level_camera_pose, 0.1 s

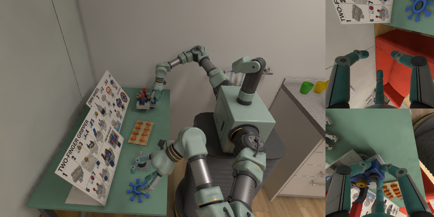R -32 828 1142, -15 98 -15, 45 -6 -89, 32, tips 0 -31 146, 7 4 146, -28 16 146. L -61 611 359, -69 70 -17, 57 67 48, 59, tips 0 38 146, 32 -19 147, -32 -19 147. Base. Camera 1711, 2 62 78, 100 -3 0
R492707536485598485545494411032t500500500i500500500m500500500 L485653340431570483557567548059t500500500i500500500m500500500 B500500500

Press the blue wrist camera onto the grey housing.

R492708536485598485545493411017t499515494i492494495m515487493 L485653340431571483557567548060
